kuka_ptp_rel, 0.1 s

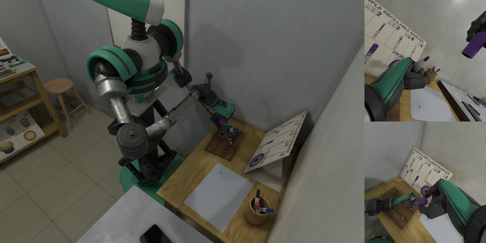R joints 68 40 -74 122 45 -67 74, 437 24 299, -5 33 -94, 97 23 3, 10, tips 16 28 124, 15 60 125, 6 45 63, -10 43 56, -22 42 51. L joints 8 23 -31 80 -24 30 117, 481 23 145, 15 -98 -13, -95 -11 -28, 0, tips 26 -61 112, 22 -42 63, 6 -40 63, -10 -38 59, -21 -37 56. Torso joints 320. Base. Camera 588 -732 916, -33 68 -66, 89 45 1

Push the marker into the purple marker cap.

R: PTP_REL {A1 0.03, A2 -3.41, A3 -0.79, A4 -3.51, A5 -1.08, A6 0.66, A7 0.09}
R: GRIP(0.0)
L: PTP_REL {A1 0.04, A2 0.94, A3 -0.81, A4 0.09, A5 1.29, A6 1.82, A7 2.93}
